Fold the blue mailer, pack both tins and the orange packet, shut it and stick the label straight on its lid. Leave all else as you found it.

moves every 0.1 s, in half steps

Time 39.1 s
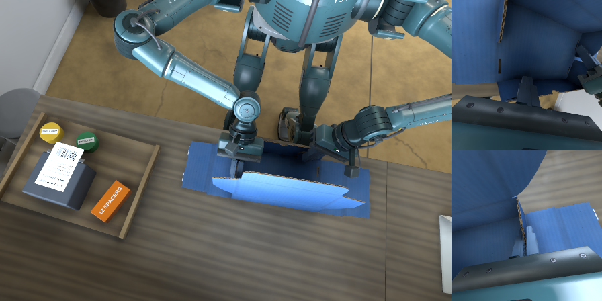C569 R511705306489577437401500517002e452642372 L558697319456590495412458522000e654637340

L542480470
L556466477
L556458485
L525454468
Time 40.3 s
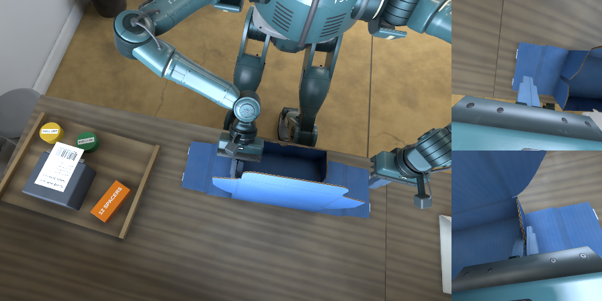C569 R511705306489577437401500517002e452642372 L599692299488599491402489519000e665634349

L560568469496496476500e496508495
L537562477496498485500
L518550489498500492500
L505540496
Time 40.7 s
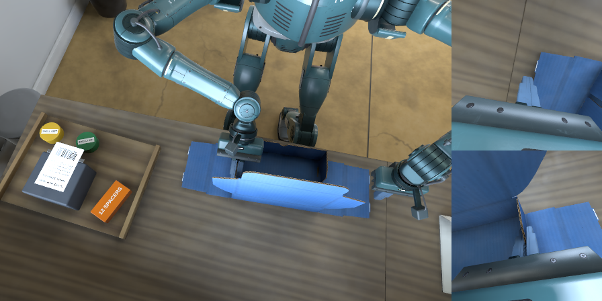C569 R511705306489577437401500517002e452642372 L607704295498599489402500518000e664636348

L499534498
L498520499
L499508498
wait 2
L495508505502498499500
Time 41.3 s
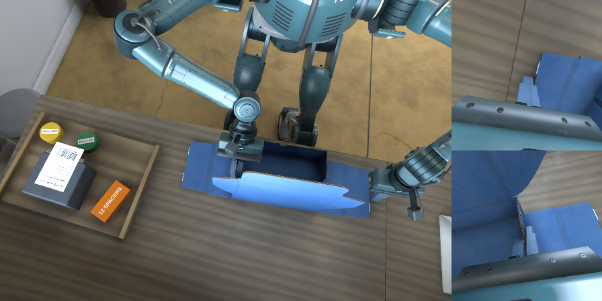C569 R511705306489577437401500517002e452642372 L606707295498599489402500517000e664638347

R499524502 L491506513502496499500
L485506514
L484506509
L485504506
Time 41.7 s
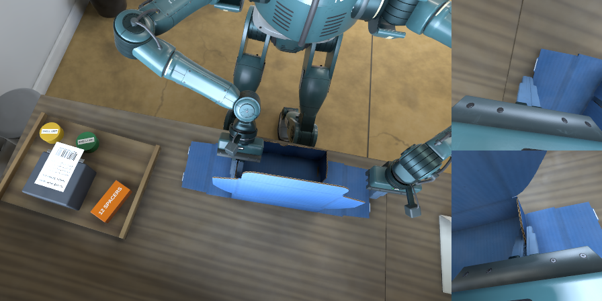C569 R511705306489577437401500517002e452642372 L605707296499599489401501516000e664637347

L486502504
L488496503
L488490503
L488480501502502508500
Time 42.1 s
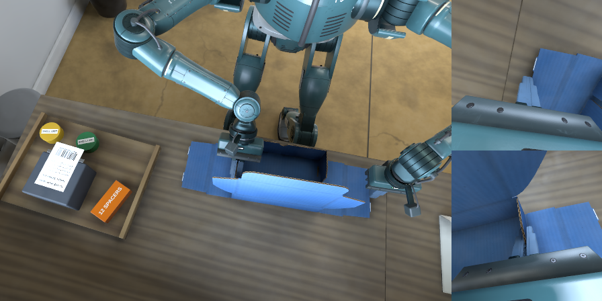C569 R511705306489577437401500517002e452642372 L605705297499599489401501515000e663637347

L486476502502502516500
L486478502504504524500
L484480502506504531500
L482484503507504535500e524510520
